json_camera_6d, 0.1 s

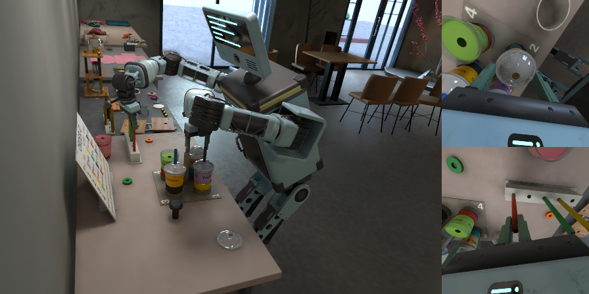R -388 -94 1423, 5 82 57, -65 -40 65, 12. L -103 6 1371, -9 88 46, 84 -17 51, 79. Base. Camera 784, 10 -88 -46
{"right": {"position": [-0.388, -0.094, 1.423], "rotation": [-0.760, 0.403, -0.510, -0.648, -0.403, 0.646], "gripper": 0.012}, "left": {"position": [-0.103, 0.006, 1.371], "rotation": [-0.528, -0.436, 0.729, 0.844, -0.174, 0.507], "gripper": 0.079}, "base": [0.000, 0.000, 0.000]}

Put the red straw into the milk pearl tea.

{"right": {"position": [-0.388, -0.094, 1.423], "rotation": [-0.759, 0.402, -0.511, -0.648, -0.404, 0.645], "gripper": 0.009}, "left": {"position": [-0.102, 0.006, 1.371], "rotation": [-0.527, -0.436, 0.729, 0.845, -0.175, 0.506], "gripper": 0.078}, "base": [0.000, 0.000, 0.000]}
